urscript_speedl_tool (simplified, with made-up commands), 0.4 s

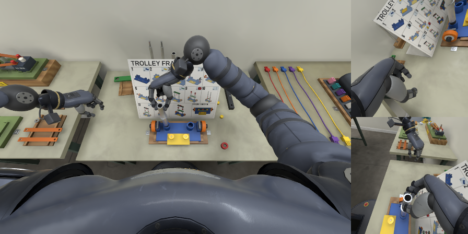R -57 391 244, -6 88 -47, -96 8 27, 16, tips 16 29 124, 24 60 125, 6 61 125, -10 43 56, -22 42 51. L -349 468 266, 0 100 0, -64 0 -77, 17, tips 15 -25 124, 15 -69 126, 6 -44 74, -10 -40 66, -22 -39 59. Base. Head 0 63. Camera 610, 0 89 45, 100 0 0

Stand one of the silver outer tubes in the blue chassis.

right: speedl(in_tool([-0.007, -0.021, 0.011, -0.11, -0.01, -0.06]), a=5)
right: rq_move(251)
right: set_thumb([0.000, 0.000, 0.000])
right: set_index([0.000, 0.000, 0.000])
right: set_middle([0.000, 0.000, 0.000])
right: set_ring([0.000, 0.000, 0.000])
right: set_little([0.000, 0.000, 0.000])
left: speedl(in_tool([0.000, 0.000, 0.000, 0.00, 0.00, 0.00]), a=5)
left: rq_move(209)
left: set_thumb([0.000, 0.000, 0.000])
left: set_index([0.000, 0.000, 0.000])
left: set_middle([0.000, 0.000, 0.000])
left: set_ring([0.000, 0.000, 0.000])
left: set_little([0.000, 0.000, 0.000])
set_base([0.000, 0.000, 0.000])
set_head([0.00, 0.00])
